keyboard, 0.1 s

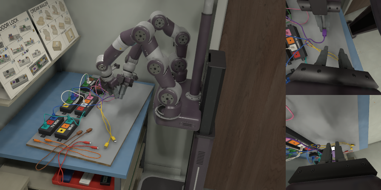R -83 940 1563, -28 86 -43, 84 0 -54, 15. L -107 873 1470, 24 94 24, 73 -1 -68, 36. Base. Camera 1074, 3 51 86, 100 -6 0

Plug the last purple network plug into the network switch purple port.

R> x5 L> f2 w12 i2 q3 l1
